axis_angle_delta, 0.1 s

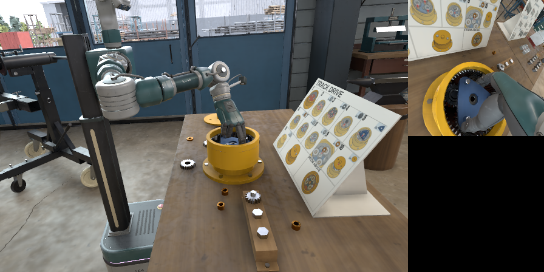R 465 -417 104, -9 16 -98, 36 -92 -18, 87, tips 15 -2 125, 23 100 125, 6 100 126, -10 42 56, -22 41 51. Base. Camera 293 -1157 453, 10 91 -40, 99 -13 -6

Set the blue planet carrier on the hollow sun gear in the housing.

position: 0.0 0.0 -0.1; rotation: -0.72 -0.65 0.24 0.1; gripper: 7.3; thumb: 0.1 3.5 0.0; index: -0.1 -2.1 0.2; middle: 0.0 -1.9 -0.1; ring: 0.0 -0.1 0.0; little: 0.0 0.0 0.0
base: 0.0 0.0 0.0
